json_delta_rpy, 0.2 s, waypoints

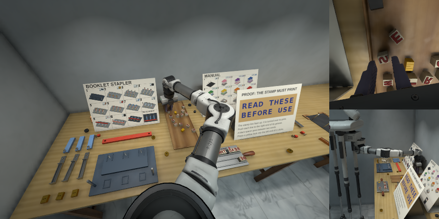R 859 28 844, 0 -1 -100, 43 -90 1, 28. Base. Camera 252 7 1418, 72 6 -69, 8 -100 0

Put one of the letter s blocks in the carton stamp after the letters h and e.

{"arm": {"position": {"x": 0.2, "y": 0.1, "z": -12.2}, "rotation": {"roll": 0.0, "pitch": 0.0, "yaw": 0.4}}, "base": {"forward": -0.1, "left": 0.0, "turn_left": 0.0}}
